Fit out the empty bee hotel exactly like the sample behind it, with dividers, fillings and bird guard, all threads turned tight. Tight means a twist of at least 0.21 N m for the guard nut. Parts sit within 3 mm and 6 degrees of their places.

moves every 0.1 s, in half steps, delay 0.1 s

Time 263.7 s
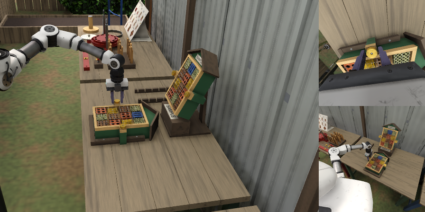C531 R452722625500600500595500532037e367643643

R500500500500382500480
R500500500500424500500
R500500500500470500500
hold
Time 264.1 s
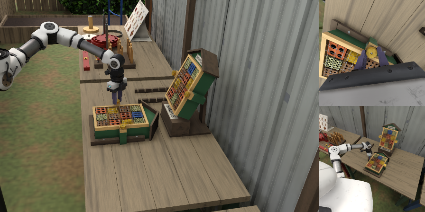C531 R452722624500600500554500584029e368638642

R500500500500508500500
R500500500500550500500
R500500500500594500500
R500502500500620500500
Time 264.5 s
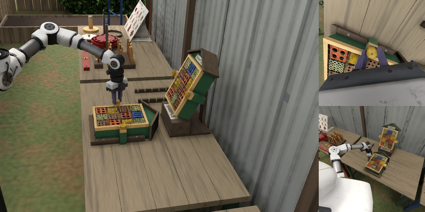C531 R452722624500600500572500570029e368639642

R500502500500626500500
R500502500500626500500
R500502500500626500500
R500502500500626500500
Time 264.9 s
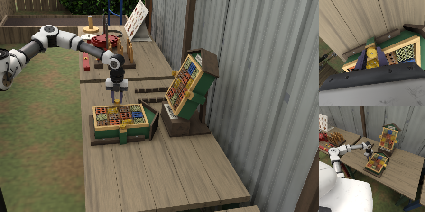C531 R452722624500600500599500489029e367643644

R500502500500626500500
R500502500500626500500
R500502500500626500500
R500502500500626500500
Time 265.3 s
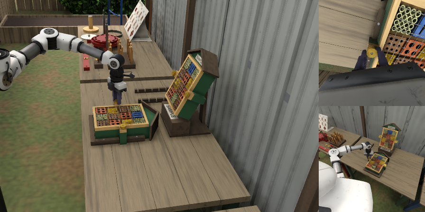C531 R452722624500600500544500410029e366648645

R500502500501626502500
R500502500501626502500
R502502499500626500500e498522504
R502502499500626500500
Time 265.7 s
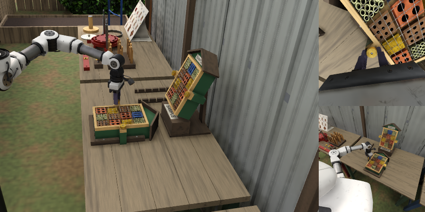C531 R452722625500600501469501405029e366650645

R502502499500626500500
R502502499500628500500
R502502499500628500500
R500502500500626500500
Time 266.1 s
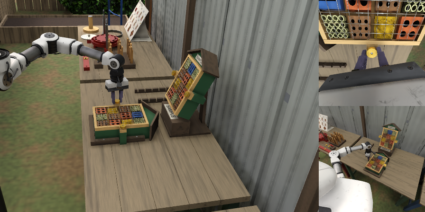C531 R452722625500600501403500476029e365654646

R500502500498626501500
R500502500498626501500
R502502499500626500500
R502502499500626500500
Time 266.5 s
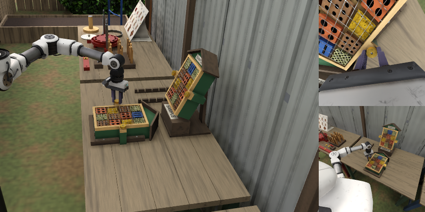C531 R452722625500600500414500551029e365655646

R500502500500626500500
R500502500500626500500
R500502500500618500500
R500502500500578500500
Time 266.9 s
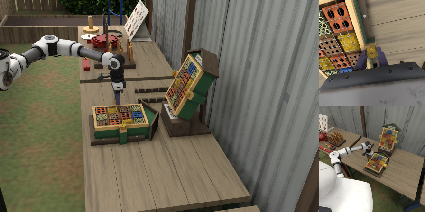C531 R452722625500600500495500600029e365657646

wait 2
R500502500500500500500
hold
R500502500500500500510
R500502500500498500508
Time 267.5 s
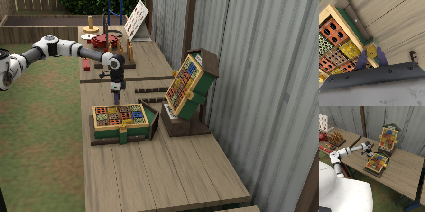C531 R452722625500600500509500600029e365657646

hold
hold
R500500500
hold
R500498500500492500500
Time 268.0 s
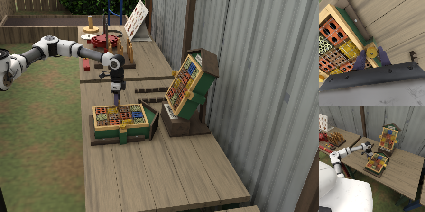C531 R452723625500600500508500600037e365657646

R500500500500452500500
R500500500500406500500
R500500500500380500500
R500500500500374500500e500498500
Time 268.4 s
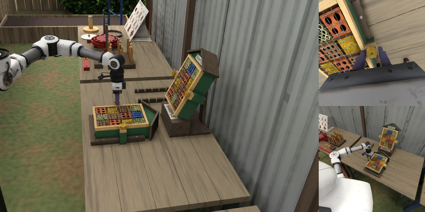C531 R452722625500600500466500594037e365656646

R500500500500374500500
R500500500500374500500
R500500500500374500500
R500500500500374500500
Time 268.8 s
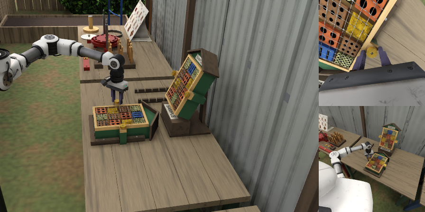C531 R452722625500600500410500543037e365655646

R500500500500374500500
R500500500500374500500
R500500500500374500500
R500500500500374500500
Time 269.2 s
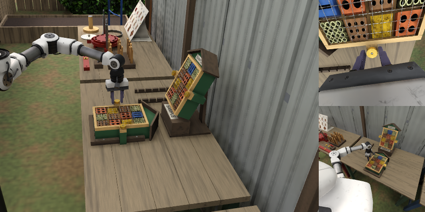C531 R452722625500600500410500456037e366653646

R500500500500374500500
R500500500500374500500
R500500500500374500500
R500500500502374499500
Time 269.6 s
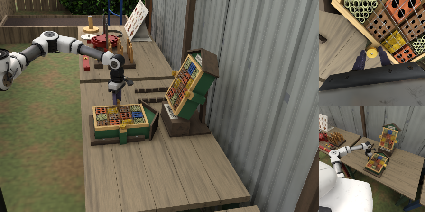C531 R452722624500600500477500403037e366651645

R500500500502374499500
R500498500500374500500
R500500500500374500500
R500500500500374500500
